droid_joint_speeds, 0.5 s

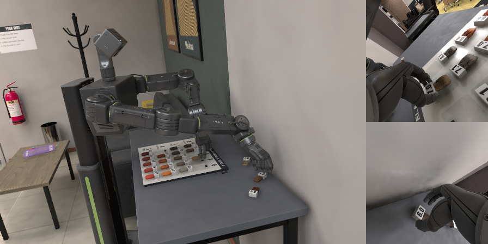R joints 81 19 -98 48 53 -67 82, 710 -220 21, -1 0 -100, 77 -64 0, 42, tips 13 12 104, 20 66 105, 5 68 105, -8 34 55, -18 33 50. L joints 92 19 -114 100 78 -31 15, 459 -75 30, 0 0 -100, -29 96 0, 22, tips 12 -20 104, 20 -54 105, 6 -55 105, -9 -36 47, -18 -36 43. Torso joints 734. Base. Camera 604 -1287 602, -16 94 -31, 98 14 -11

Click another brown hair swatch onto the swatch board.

[-0.04, -0.03, 0.00, -0.06, -0.02, 0.04, 0.00, 0.64, 0.000, 0.010, 0.000, 0.000, -0.014, 0.000, 0.000, -0.014, 0.000, 0.000, 0.000, 0.000, 0.000, 0.000, 0.000, -0.05, -0.01, -0.02, -0.03, -0.08, 0.02, 0.05, 0.91, 0.000, 0.000, 0.000, 0.000, 0.000, 0.000, 0.000, 0.000, 0.000, 0.000, 0.000, 0.000, 0.000, 0.000, 0.000, 0.000, 0.000, 0.000, 0.000]
